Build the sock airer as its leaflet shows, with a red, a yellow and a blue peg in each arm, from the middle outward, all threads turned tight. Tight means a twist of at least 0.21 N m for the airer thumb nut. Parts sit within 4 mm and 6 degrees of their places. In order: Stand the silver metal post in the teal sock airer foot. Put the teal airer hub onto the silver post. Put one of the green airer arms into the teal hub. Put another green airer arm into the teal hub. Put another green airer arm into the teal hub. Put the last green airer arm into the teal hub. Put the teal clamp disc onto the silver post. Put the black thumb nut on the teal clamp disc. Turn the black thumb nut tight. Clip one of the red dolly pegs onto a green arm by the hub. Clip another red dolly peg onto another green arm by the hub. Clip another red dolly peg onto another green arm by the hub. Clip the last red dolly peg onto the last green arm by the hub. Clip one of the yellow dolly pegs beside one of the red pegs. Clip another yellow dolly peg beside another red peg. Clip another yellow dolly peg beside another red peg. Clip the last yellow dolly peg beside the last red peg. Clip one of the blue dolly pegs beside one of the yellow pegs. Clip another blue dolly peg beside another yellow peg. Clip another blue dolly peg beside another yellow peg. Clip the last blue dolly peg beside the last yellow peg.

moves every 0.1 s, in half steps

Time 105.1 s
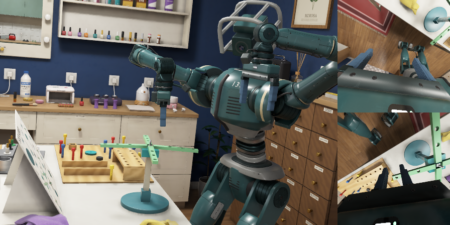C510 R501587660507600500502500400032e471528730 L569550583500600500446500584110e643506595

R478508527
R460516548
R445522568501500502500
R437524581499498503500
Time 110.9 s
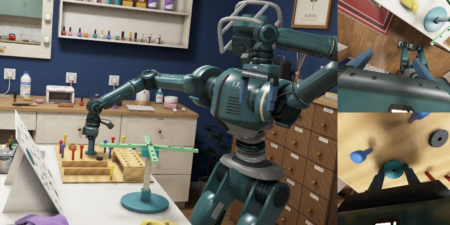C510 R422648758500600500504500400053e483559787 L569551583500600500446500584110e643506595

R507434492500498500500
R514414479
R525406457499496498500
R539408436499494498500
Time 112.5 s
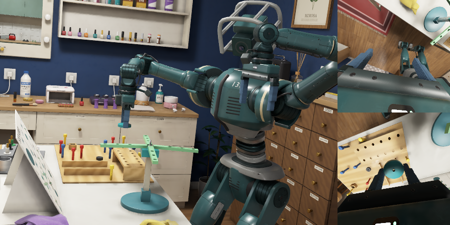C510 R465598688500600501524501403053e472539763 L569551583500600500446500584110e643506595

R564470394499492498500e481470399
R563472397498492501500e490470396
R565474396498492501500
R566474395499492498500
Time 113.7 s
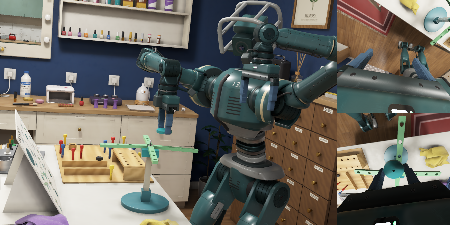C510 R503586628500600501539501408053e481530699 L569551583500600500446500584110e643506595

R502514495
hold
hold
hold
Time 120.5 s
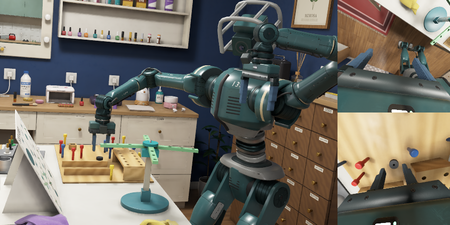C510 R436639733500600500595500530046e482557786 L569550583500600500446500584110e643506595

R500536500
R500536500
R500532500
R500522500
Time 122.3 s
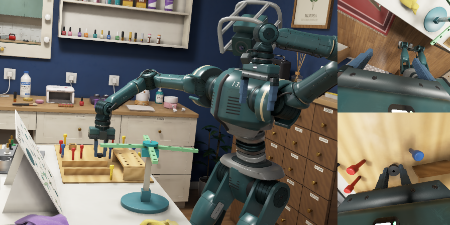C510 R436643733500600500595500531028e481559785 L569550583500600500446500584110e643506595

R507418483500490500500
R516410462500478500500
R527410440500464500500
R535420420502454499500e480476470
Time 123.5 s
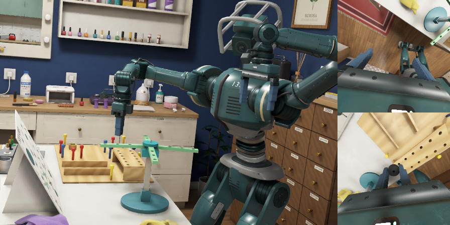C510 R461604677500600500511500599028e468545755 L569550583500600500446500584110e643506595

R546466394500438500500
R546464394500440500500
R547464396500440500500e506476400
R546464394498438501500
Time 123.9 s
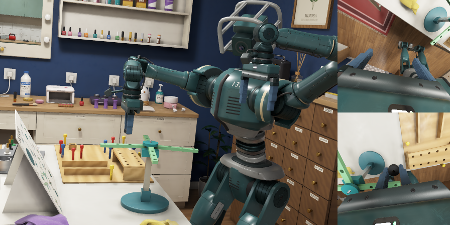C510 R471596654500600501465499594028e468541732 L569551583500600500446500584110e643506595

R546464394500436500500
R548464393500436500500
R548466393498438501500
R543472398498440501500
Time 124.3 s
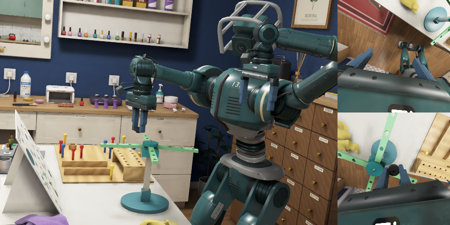C510 R482588631500600501425499566028e474538708 L569550583500600500446500584110e643506595

R539478407500444500500
R533490421498454501500
R525500441498466501500
R515510465498478501500
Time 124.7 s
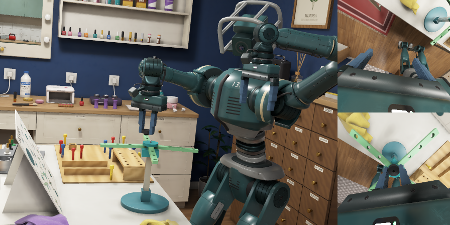C510 R489587615500600500408500539028e485539691 L569551583500600500446500584110e643506595

R505516484498490501500
R500512496
hold
hold
hold
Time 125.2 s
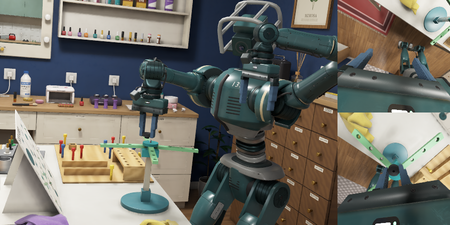C510 R489589614499600500407500537028e486540689 L569550583500600500446500584110e643506595

R503502510
R507502521
R511504530
R514504535
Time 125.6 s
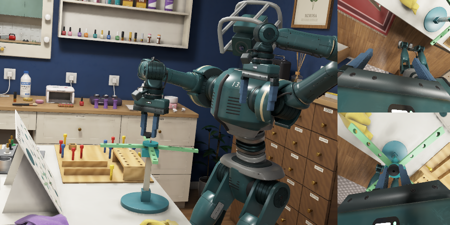C510 R490589618499600499407499537028e483540693 L569550583500600500446500584110e643506595

R511504528
R506504520
hold
R501502502502500499500
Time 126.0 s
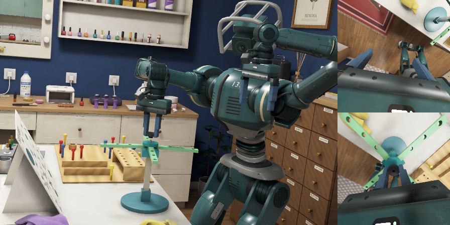C510 R492590623499600500407500537028e480540697 L569550583500600500446500584110e643506595

hold
hold
hold
R500504500
R502508499
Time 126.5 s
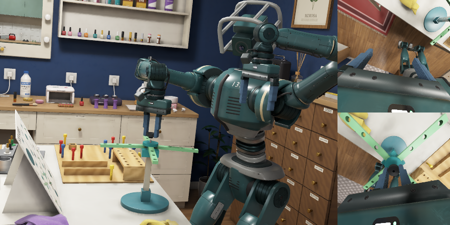C510 R492590623500600500407500537028e480540697 L569550583500600500446500584110e643506595

R500510500
R500510500
R499510498
R499510498
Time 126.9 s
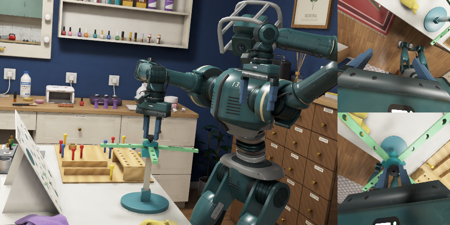C510 R492593623500600500407500537028e480541697 L569550583500600500446500584110e643506595

hold
hold
hold
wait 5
R500500500498516501500
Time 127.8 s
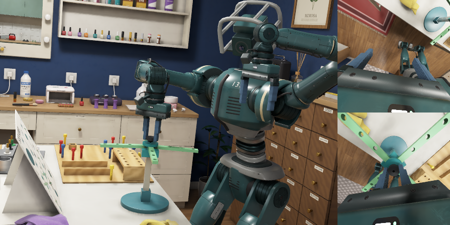C510 R492593622500600500408500539028e480542696 L569550583500600500446500584110e643506595

R500502500498552501500
R499504498500580500500
R499504498499590498500
R500504500500592500500
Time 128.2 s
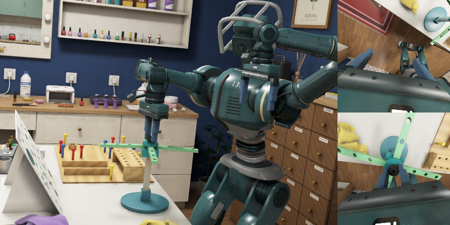C510 R492594622500600500438500579028e480541696 L570550583500600500446500584110e643506595

R500504500500590500500
R500504500499590498500
R500502500497590499500
R500502500498592501500
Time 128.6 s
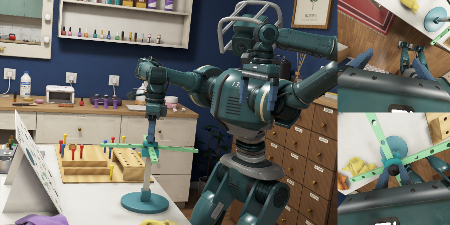C510 R492594622500600500511500599028e480540697 L569550583500600500446500584110e643506595

R499504498500592500500
R499504498499590498500
R500504500497592499500
R500502500498590501500
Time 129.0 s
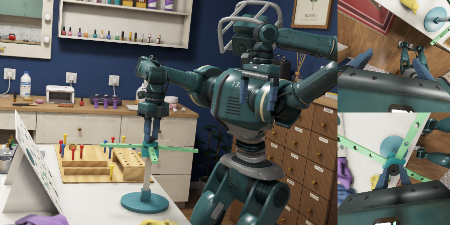C510 R492594622500600500572500569028e481538697 L569550583500600500446500584110e643506595

R500502500500590500500
R499504498499590498500
R500504500500592500500
R500504500500590500500
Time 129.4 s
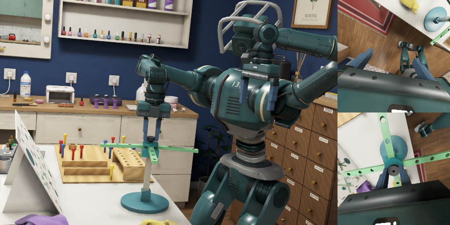C510 R492594622500600500600500507028e481537697 L569550583500600500446500584110e643506595

R500502500500590500500
R500502500500590500500
R500504500500592500500
R500504500500590500500
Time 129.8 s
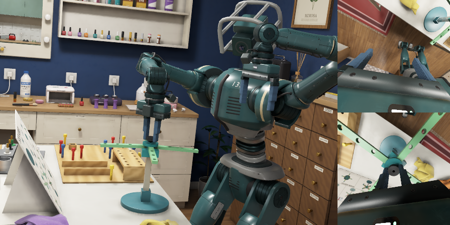C510 R492594622500600500581500442028e482535697 L569550583500600500446500584110e643506595

R500502500500590500500
R500502500500590500500
R502502499500592500500
R502504499500590500500
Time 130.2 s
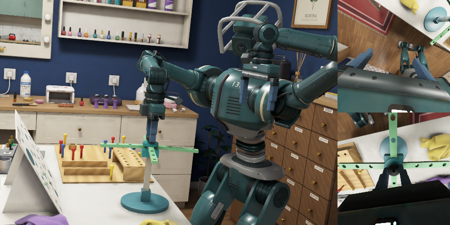C510 R492594622500600500525501403028e483532697 L569550583500600500446500584110e643506595

R500504500499590498500
R500502500497590499500
R500502500500590500500
R502504499500592500500
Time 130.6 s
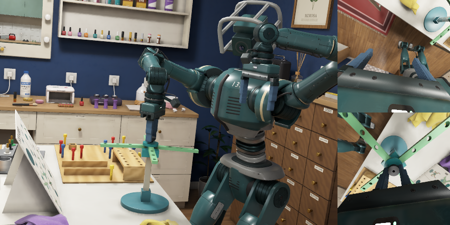C510 R492594622500600501458500409028e484530696 L569550583500600500446500584110e643506595

R500502500499592498500
R500502500497592499500
R499502498500566500500
R501502497500530500500
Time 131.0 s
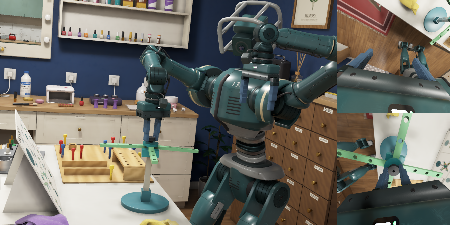C510 R492594622500600501416500445028e485527696 L569550583500600500446500584110e643506595

hold
hold
R500502500500498500511
hold
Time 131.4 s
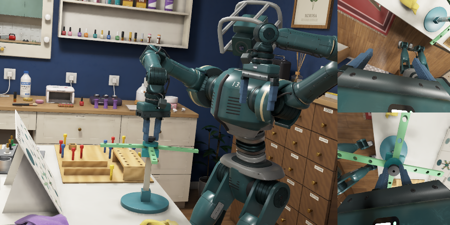C510 R492594622500600501416500446034e485527696 L569550583500600500446500584110e643506595

hold
hold
R500500500498490501500
R500500500498452501500
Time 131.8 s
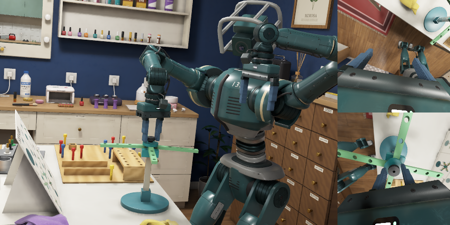C510 R492594622499600500421499439039e485527696 L569550583500600500446500584110e643506595

R500500500500414500500
R500500500500400500500
R499500498500396500500
R500500500500396500500
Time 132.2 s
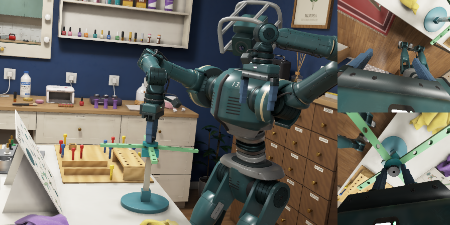C510 R492594622500600500484500401039e483531697 L569550583500600500446500584110e643506595

R498500501501396502500
R500500500501396502500
R500500500500398500500
R500500500500396500500
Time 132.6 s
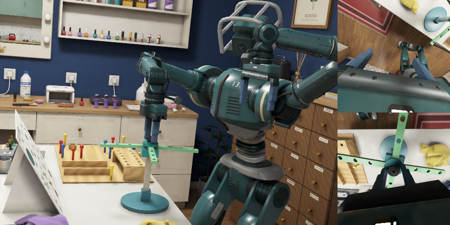C510 R492594622500600500559500419039e482534697 L569550583500600500446500584110e643506595

R500500500500396500500
R500500500500396500500
R500500500500396500500
R500500500499396503500
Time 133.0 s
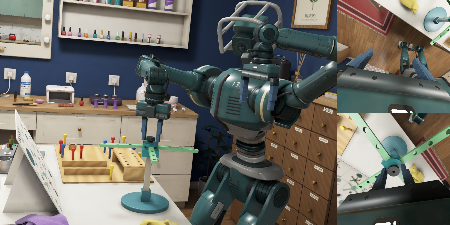C510 R492594622500600500599500485039e481537697 L569550583500600500446500584110e643506595

R500500500498396501500
R500502500500398500500
R498502501501398502500e501500497
R500500500501398502500
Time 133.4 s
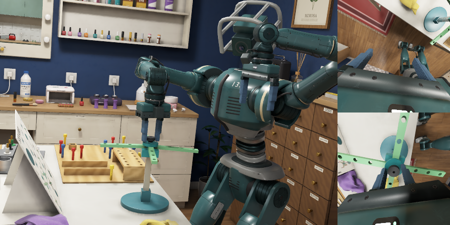C510 R492594622499600500580501560039e481539697 L569551583500600500446500584110e643506595

R502498499500398500500
R500500500500396500500
R498500501500398500500
R500500500500396500500
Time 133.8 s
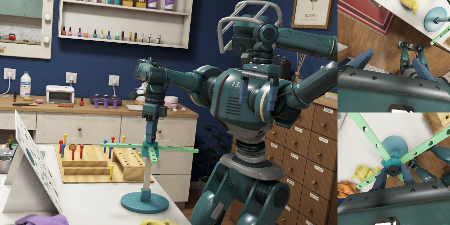C510 R492594622500600500514500599039e480541697 L569550583500600500446500584110e643506595

R500500500500396500500
R500500500501396502500
R500500500501396502500
R500500500500396500500
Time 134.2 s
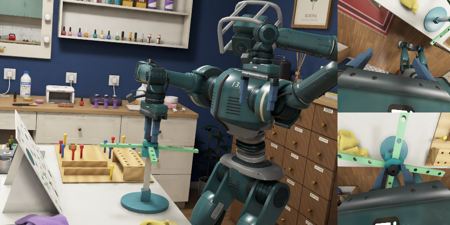C510 R492594622500600500439500580039e480542697 L569550583500600500446500584110e643506595

R500500500500396500500
R500500500501398502500
R500500500501406502500
R500500500500446500500
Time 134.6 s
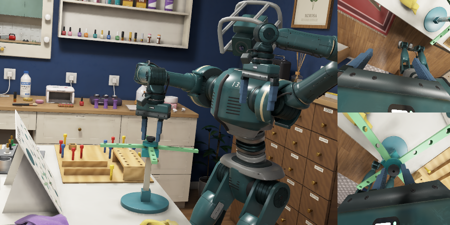C510 R492594622500600500402500521039e480544696 L569550583500600500446500584110e643506595

R500500500500484500500
hold
R500500500500500500461
hold
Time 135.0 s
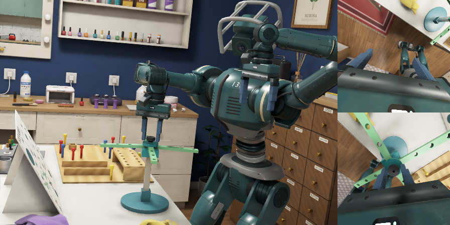C510 R492594622500600500402500518033e480544696 L569550583500600500446500584110e643506595

hold
hold
R500502500500510500500
R500502500500550500500
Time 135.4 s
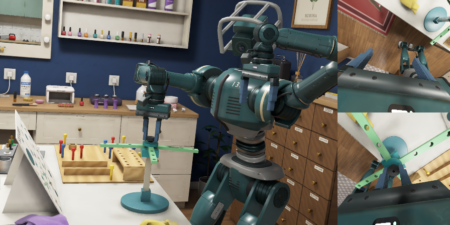C510 R492594622500600500403500526029e480544696 L569550583500600500446500584110e643506595

R500502500500586500500
R500502500500600500500
R500502500499606498500
R500502500499604498500e501488502
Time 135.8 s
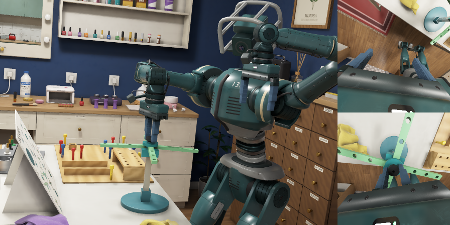C510 R492594622500600500441500580029e480543697 L569550583500600500446500584110e643506595

R500502500499604498500
R500502500499606498500
R499502498499604498500
R499502498499604498500
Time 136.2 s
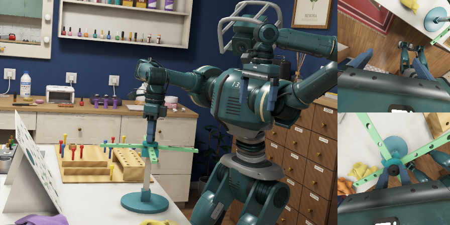C510 R492594622500600500526500597029e480541697 L569550583500600500446500584110e643506595

R502502499500606500500
R502502499500604500500
R500502500499604498500
R500502500497606499500
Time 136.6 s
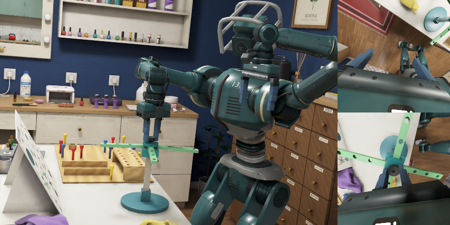C510 R492594622500600501582500558029e481539696 L569550583500600500446500584110e643506595

R500502500498606501500
R499502498500606500500
R499502498499606498500
R500502500499604498500e503484501
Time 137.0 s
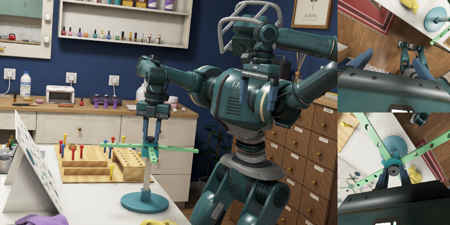C510 R492594622500600500598500481029e481538697 L569550583500600500446500584110e643506595

R500502500500604500500
R500502500500604500500
R500502500500604500500
R500502500500604500500
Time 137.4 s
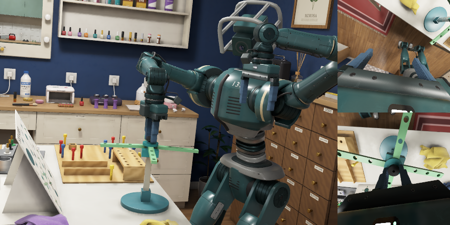C510 R492594622500600500546500411029e482534697 L569550583500600500446500584110e643506595

R502502499500606500500
R500502500500604500500
R500502500500604500500
R500502500500604500500
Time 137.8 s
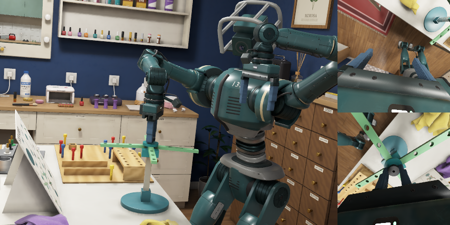C510 R492594622500600500468500405029e483531697 L569550583500600500446500584110e643506595

R500502500500604500500
R500502500500606500500
R500502500500594500500
R499502498500556500500
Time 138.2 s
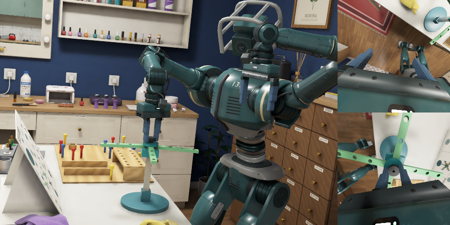C510 R492594622500600501414500449029e484528696 L569550583500600500446500584110e643506595

R499502498500518500500
hold
R500502500
R500502500498498501510
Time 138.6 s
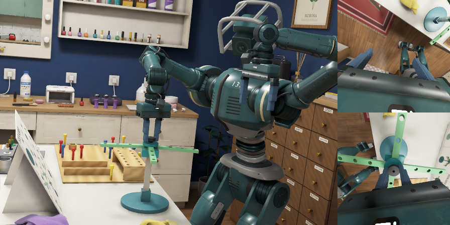C510 R492594622500600501412500452029e485528696 L569550583500600500446500584110e643506595

hold
hold
hold
R500500500500490500500
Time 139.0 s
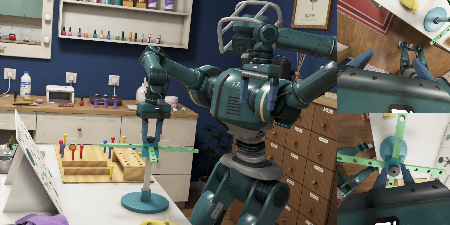C510 R492594622499600500413499451039e485528696 L569550583500600500446500584110e643506595

R500500500500452500500
R500500500500414500500
R500498500500396500500
R500500500500394500500
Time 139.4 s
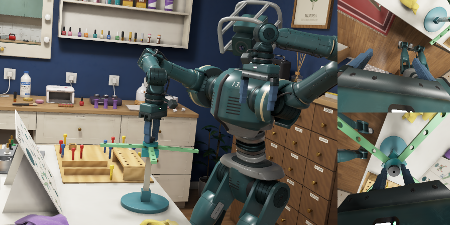C510 R492594622500600500459500409039e483531697 L569550583500600500446500584110e643506595

R499500498500396500500
R500500500501396502500
R500500500501396502500
R500500500500396500500
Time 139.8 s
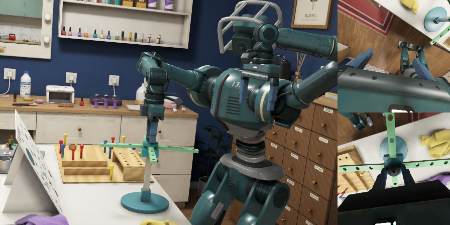C510 R492594622500600501537501407039e482534697 L569550583500600500446500584110e643506595

R500502500500394500500
R500500500500394500500e498506501
R500500500500396500500
R500500500498396501500
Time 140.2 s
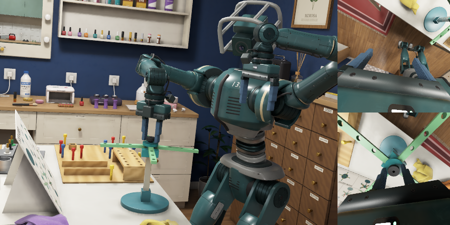C510 R492594622500600500592500462039e481536697 L569550583500600500446500584110e643506595

R500500500498394501500
R500500500501394502500
R500500500501396502500
R500500500500396500500
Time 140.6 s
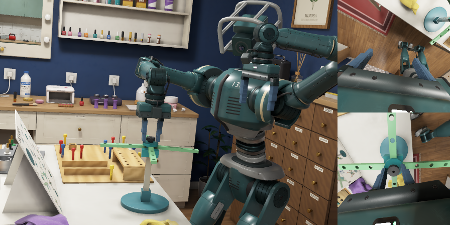C510 R492594622499600500595501530039e481539697 L569550583500600500446500584110e643506595

R500500500500394500500
R498500501500394500500
R500500500501394502500
R500500500500394500500
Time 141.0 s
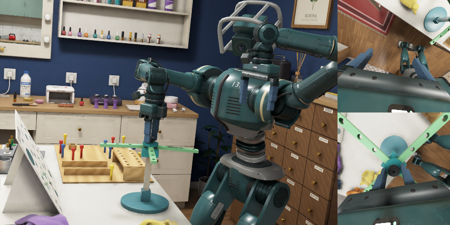C510 R492594622500600500535500594039e480541697 L569550583500600500446500584110e643506595

R500500500500396500500
R498500501501398502500
R500500500501396502500
R502502499500394500500
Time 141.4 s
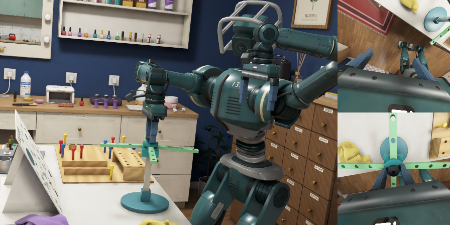C510 R492594622500600500457500590039e480543697 L569550583500600500446500584110e643506595

R500502500500394500500
R500500500500396500500
R500498500501396502500
R500500500501406502500
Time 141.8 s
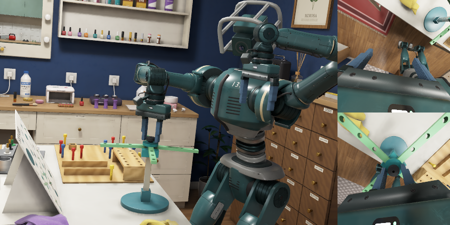C510 R492594622500600500406500534039e480544696 L569550583500600500446500584110e643506595

R500500500500444500500
R500500500500480500500
hold
R500500500500500500461
